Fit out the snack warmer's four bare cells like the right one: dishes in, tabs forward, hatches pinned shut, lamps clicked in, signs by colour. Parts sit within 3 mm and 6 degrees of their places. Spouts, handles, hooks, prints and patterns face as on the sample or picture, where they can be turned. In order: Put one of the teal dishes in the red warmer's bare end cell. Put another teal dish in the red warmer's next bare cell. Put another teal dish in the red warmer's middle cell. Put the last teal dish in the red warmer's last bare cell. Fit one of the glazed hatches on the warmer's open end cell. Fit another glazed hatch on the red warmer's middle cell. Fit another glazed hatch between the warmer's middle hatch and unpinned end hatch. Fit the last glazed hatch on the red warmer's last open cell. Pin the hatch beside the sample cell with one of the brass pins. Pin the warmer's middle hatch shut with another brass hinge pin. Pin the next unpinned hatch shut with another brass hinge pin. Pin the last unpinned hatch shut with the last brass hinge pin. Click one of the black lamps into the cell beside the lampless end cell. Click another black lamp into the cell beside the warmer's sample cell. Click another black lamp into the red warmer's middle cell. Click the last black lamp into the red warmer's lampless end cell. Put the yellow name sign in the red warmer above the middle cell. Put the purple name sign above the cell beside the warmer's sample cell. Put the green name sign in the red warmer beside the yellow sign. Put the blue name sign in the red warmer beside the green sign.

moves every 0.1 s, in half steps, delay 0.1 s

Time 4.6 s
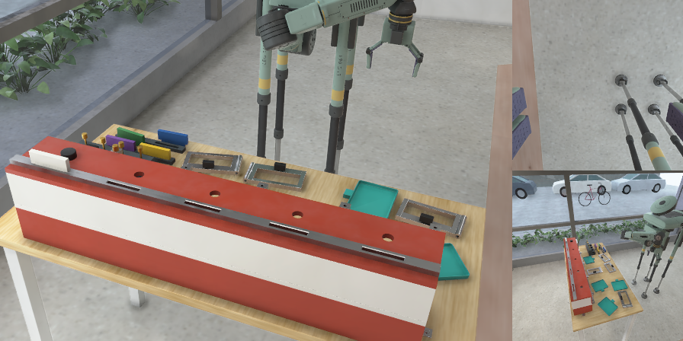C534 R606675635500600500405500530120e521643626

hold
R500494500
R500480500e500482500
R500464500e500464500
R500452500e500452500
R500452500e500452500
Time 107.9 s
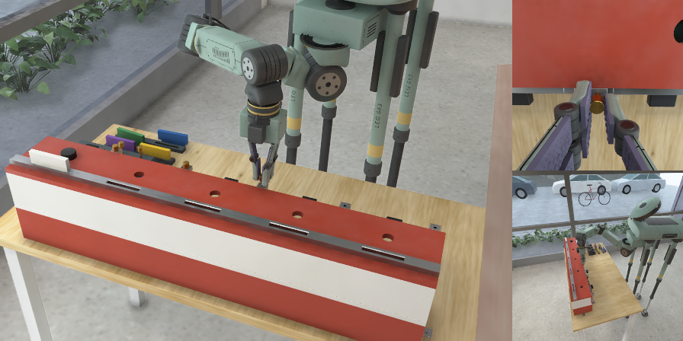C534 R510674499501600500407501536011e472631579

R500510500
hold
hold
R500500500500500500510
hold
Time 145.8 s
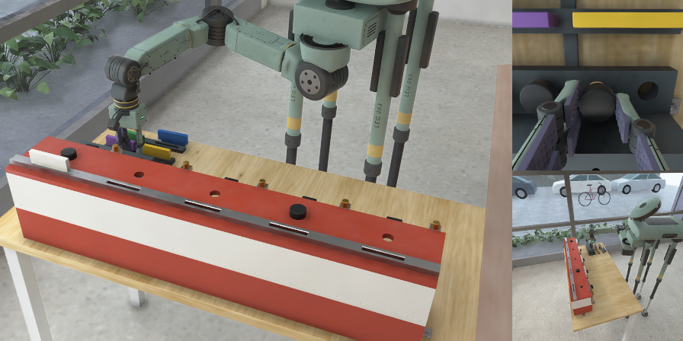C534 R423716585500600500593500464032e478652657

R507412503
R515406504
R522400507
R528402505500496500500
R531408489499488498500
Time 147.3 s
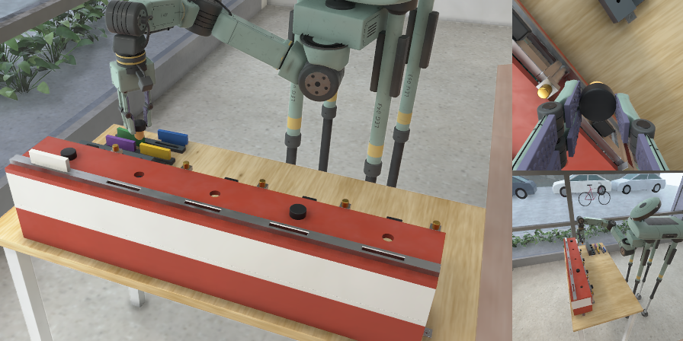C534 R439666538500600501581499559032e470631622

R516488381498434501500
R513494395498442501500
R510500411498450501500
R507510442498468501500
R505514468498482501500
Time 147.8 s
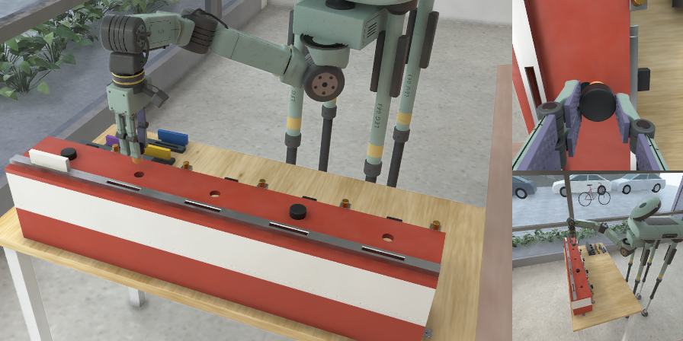C534 R443665510500600501541499591032e469632593

R501512487498492501500
hold
hold
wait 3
R498500501
hold
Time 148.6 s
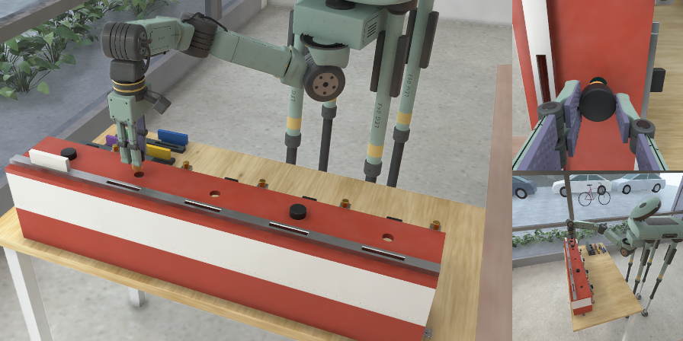C534 R444667507500600500536500593032e469633590

hold
hold
R503506501
R504516499501500502500
R503530501
R500540500
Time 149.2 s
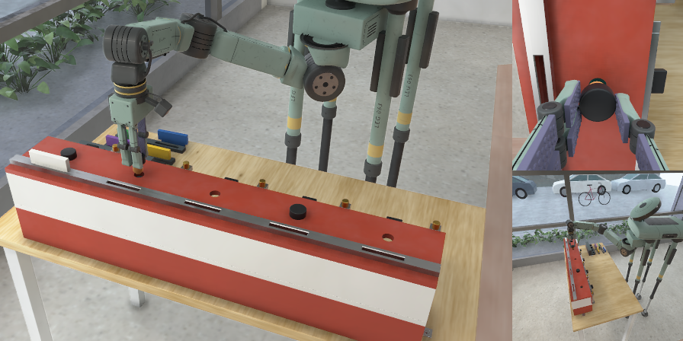C534 R444669507499600500536500593032e468634590

R500538500
R502528499
R500522500
R500520500
R500518500
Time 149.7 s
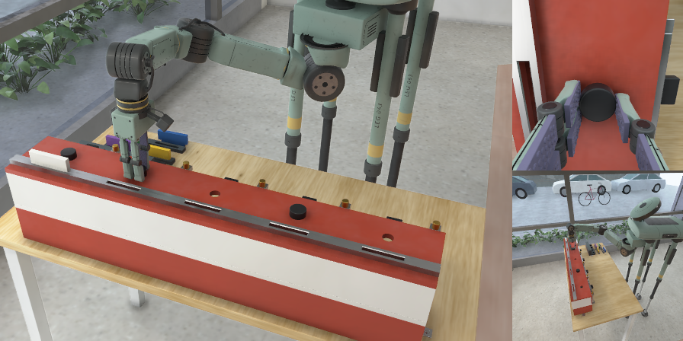C534 R444676508499600500536500593032e467638592

R500524500
R500524500
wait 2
R500512500
R500502500502500499510
R500500500502500499509
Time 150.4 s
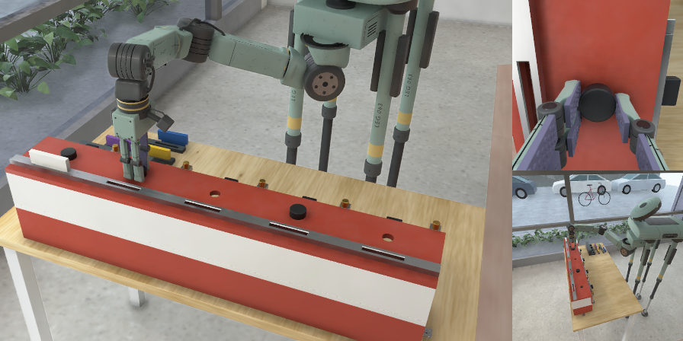C534 R444677508498600500536501593032e467638592

hold
hold
R500496500500500500505
R500486500
R501474502
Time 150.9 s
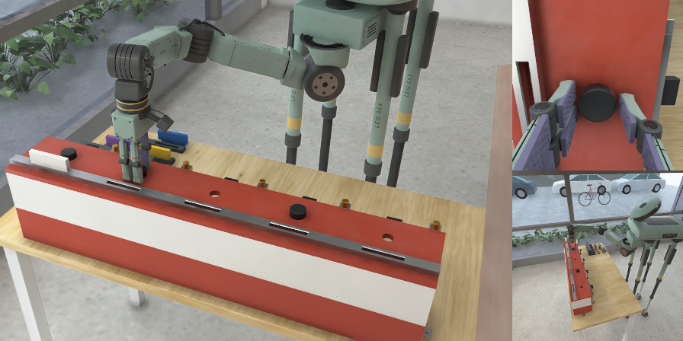C534 R444676508499600501536500593042e467638592

R500464510500504500500
R498460526500510500500
R492468556499522498500
R486482587499534498500
R480500610500544500500
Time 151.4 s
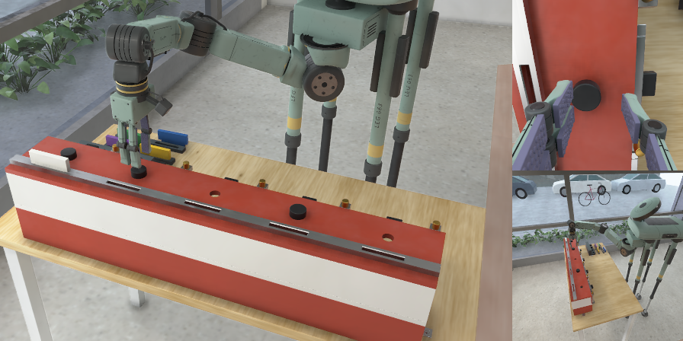C534 R443668513499600500543500590046e468633596

R476512622500548500500
R471526626499552498500
R466536622501552497500
R460546619502554499500
R459550615502552499500
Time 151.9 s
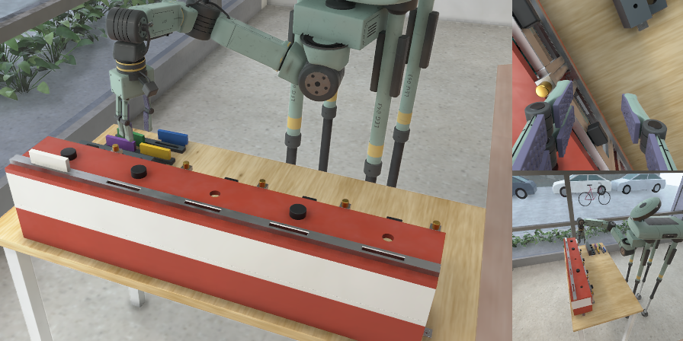C534 R437672544499600500577501564046e469635625

R456556614500552500500
R454558611500552500500
R453562609500554500500
R451564603500554500500
R448572598502556499500
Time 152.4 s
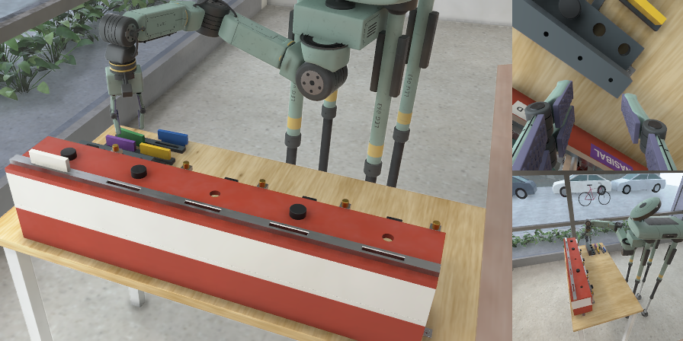C534 R425687573499600500598501521046e475641647

R448576584500556500500
R448576559500554500500
R453570534500546500500
R466552506500532500500
R479534495501520502500
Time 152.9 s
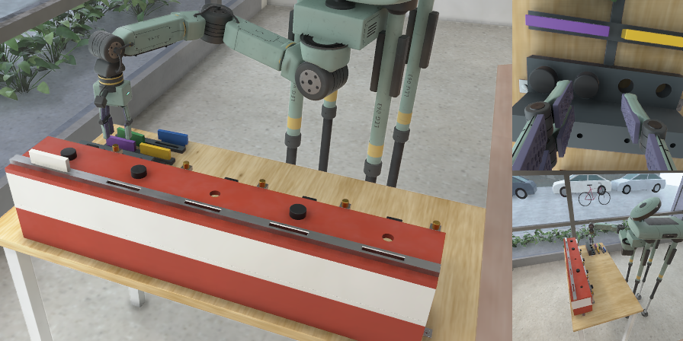C534 R412706592501600500596499473046e477650654

R492514491
hold
R501500497500500500500
hold
R500502500
R500508500
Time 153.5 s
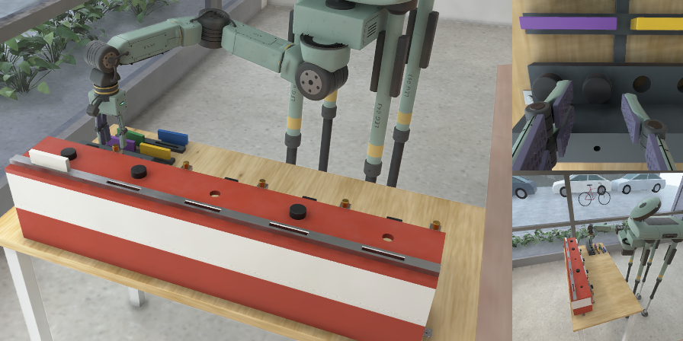C534 R409710591500600500593500464046e475652652

R500518500
R500530500
R500540500
R500536500
R502526499500500500476
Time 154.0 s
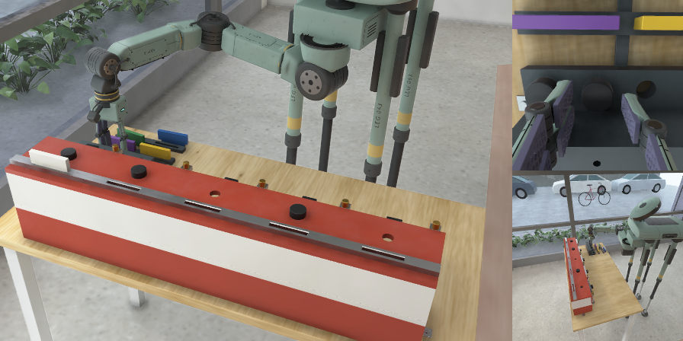C534 R409716591500600500593500464046e475655653

R501514497
R500506500
hold
hold
R500500500
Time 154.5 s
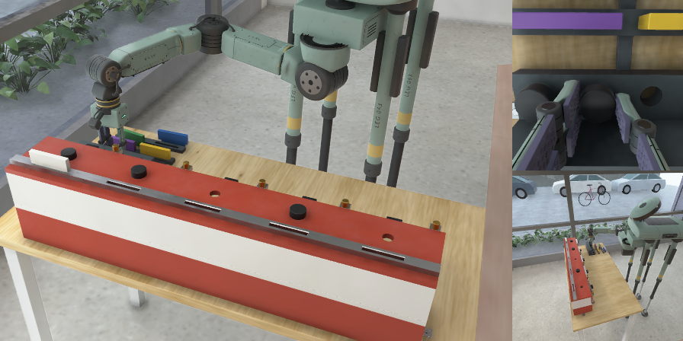C534 R410720591500600500593500464033e475657653

hold
hold
hold
R500488500
R500472500
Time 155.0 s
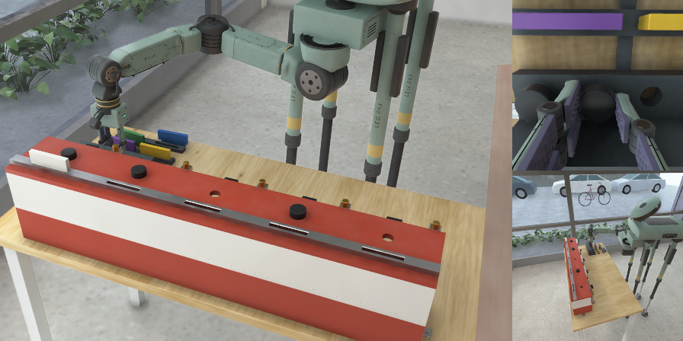C534 R410720591500600500593500464032e475657653

R504450499500498500500
R511434498500492500500
R529424497500480500500
R549424491500466500500
R563428479500454500500
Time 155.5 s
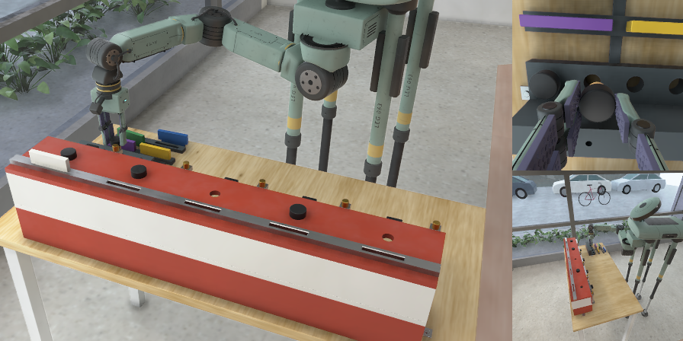C534 R412706590500600500596500471032e477650654

R570432460499446498500
R571436440501440497500
R573434422501434497500
R572438413502434499500
R571440406499434498500
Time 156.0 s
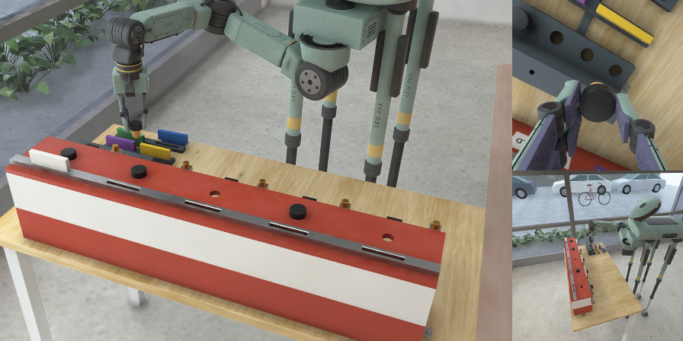C534 R430688579500600500598500520032e479641653

R568442404499436498500
R566444402499436498500
R567446399500434500500
R564450399500436500500
R566454397499436498500
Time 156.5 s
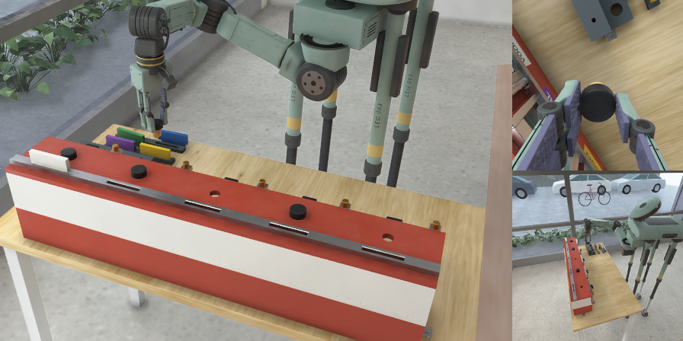C534 R448673553500600500570500571032e473635637

R566458395499436498500
R569464391500434500500
R567472392500434500500
R567480389498434501500
R566488387497436499500
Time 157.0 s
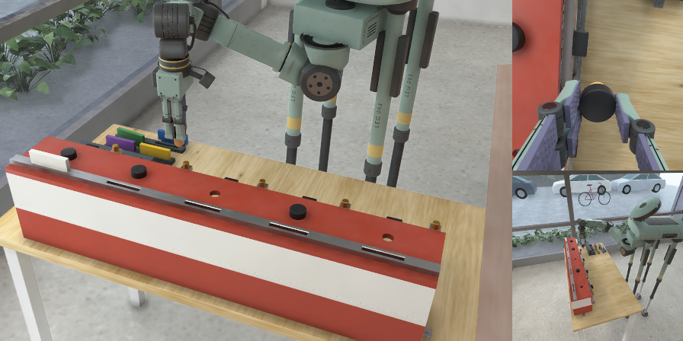C534 R465663526500600501519499598032e468631611

R565498389497436499500
R561506394500440500500
R552514409498450501500
R543518428498458501500
R526522453497472499500
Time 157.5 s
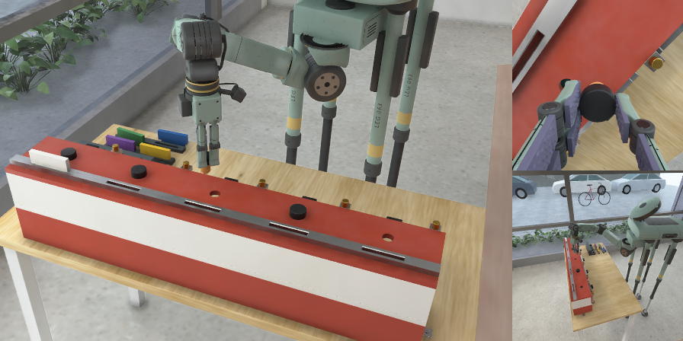C534 R482662498500600501464499593032e471632582

R514522474499486498500
R505514489
hold
R500500500498500501500
R498500501
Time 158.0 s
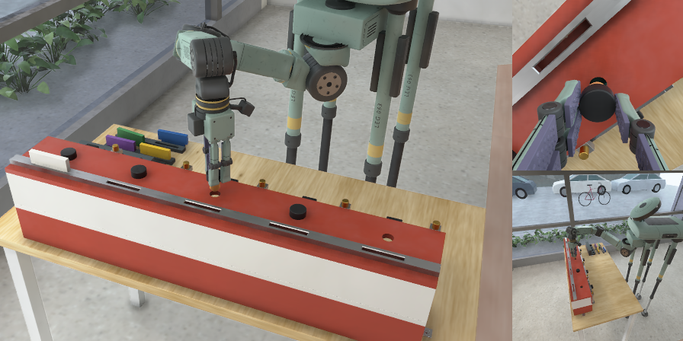C534 R486666491500600500452500588032e472635575

hold
hold
R501508502
R501518502501500502500
R500530500
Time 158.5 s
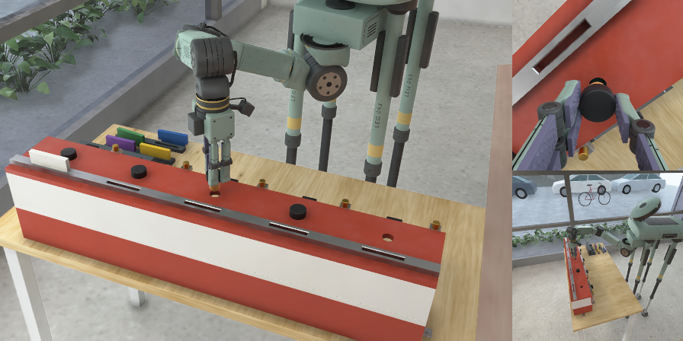C534 R486667491500600500452500588032e472635576

R500538500
R500536500
R500530500
R500522500
R500520500498500501500
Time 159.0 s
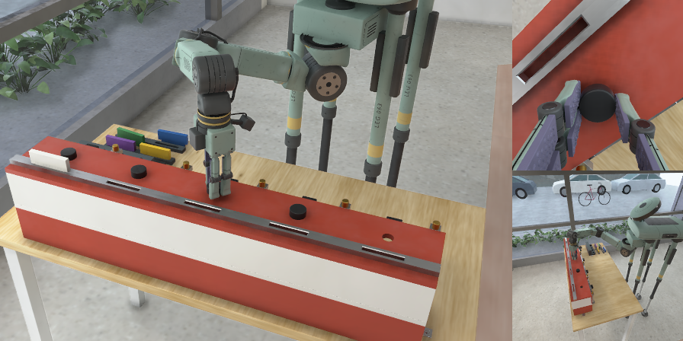C534 R486675491499600500452500588032e470639577

R500520500
R500526500
hold
hold
R499512498
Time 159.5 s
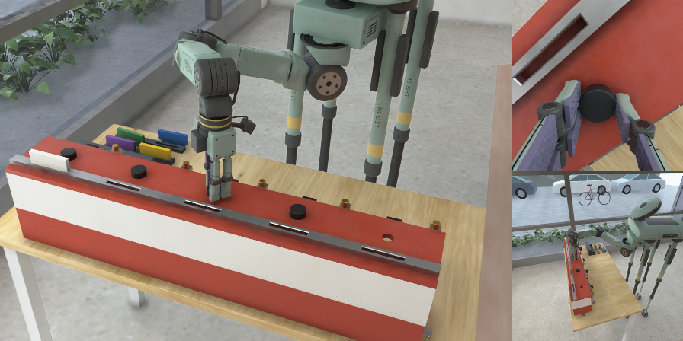C534 R486677492498600499452500588032e470639577

R500504500502500499510
R500500500502500499509
hold
hold
R498498501500500500505
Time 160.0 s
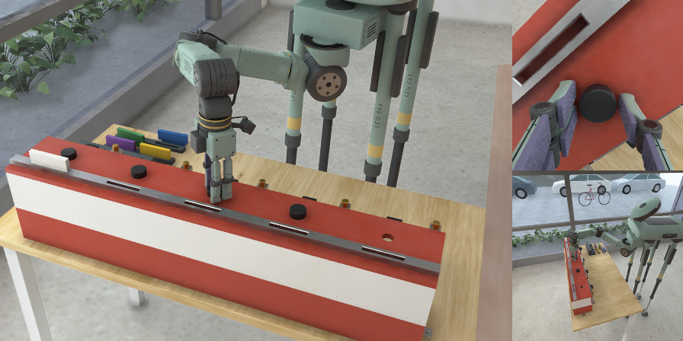C534 R486677491499600500452500588041e470639577

R498486501
R498472501
R496458508500506500500
R487454521499514498500
R469462547499532498500
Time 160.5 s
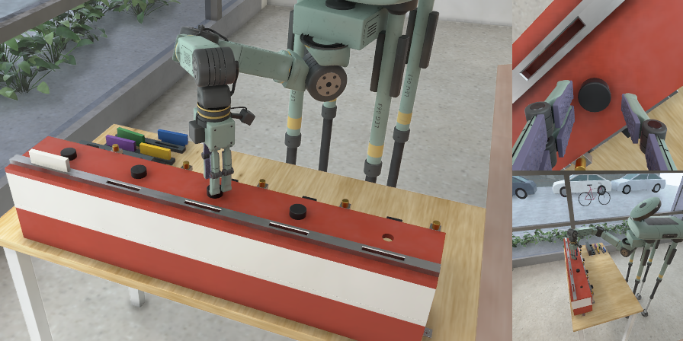C534 R485670493499600500454500589046e471637577

R451478574500548500500e487480577
R437494593500562500500e483486601
R428508604500570500500e485494614
R424518612501574497500
R424520609501574497500
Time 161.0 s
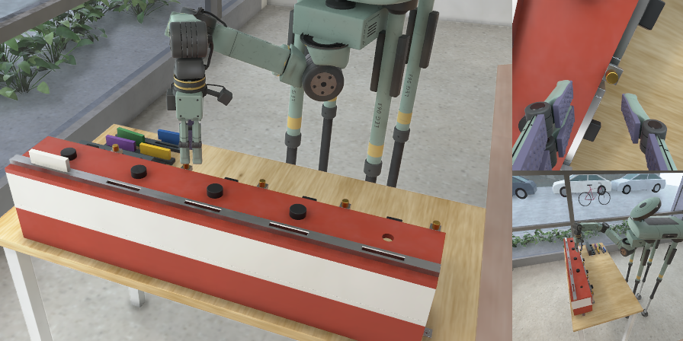C534 R470667515499600499503501600046e468633598

R424520609502574499500
R427520610502574499500
R425520611502574499500
R426520608500572500500
R425520606500572500500
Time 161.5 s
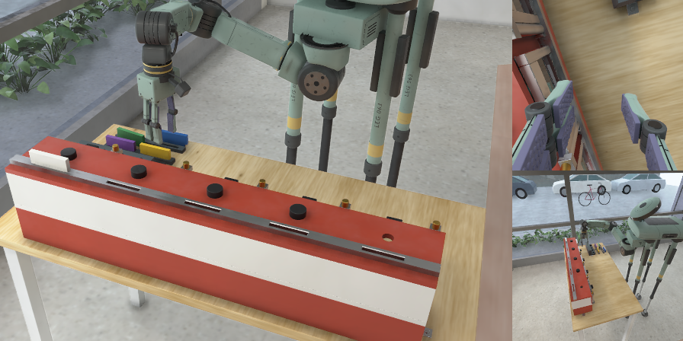C534 R451673543500600499565501576046e469634627

R425522606502572499500
R424526605502570499500
R421532604501570502500
R419538598501568502500
R417544595500564500500
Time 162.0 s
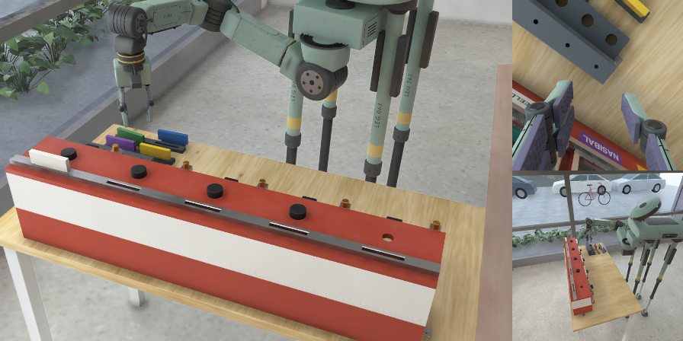C534 R431680571500600499598500521046e476637646

R414552590500560500500
R412562584503554501500
R412574569503546501500
R415582553501536502500
R426580533501524502500
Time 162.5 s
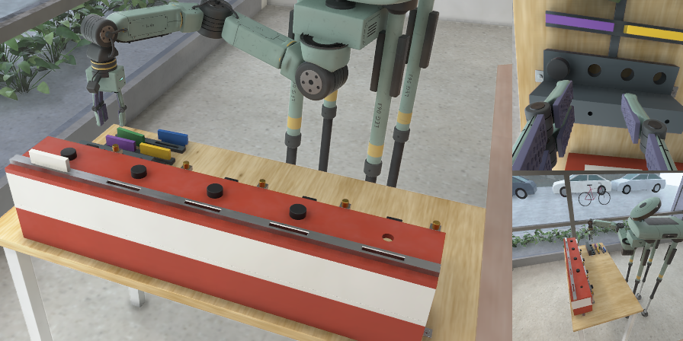C534 R408696592501600500596499473046e477644651

R439572520501514502500
R458554506
R476534500
R488516496
hold
